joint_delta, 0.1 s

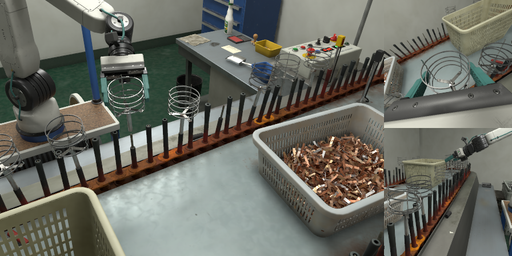R joints -34 -4 118 -72 48 99, 765 140 432, 82 -29 -48, -35 -94 -2, 91. Camera 1458 -124 869, -67 45 -59, 54 84 3

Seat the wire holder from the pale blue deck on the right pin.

R500502503496499506490
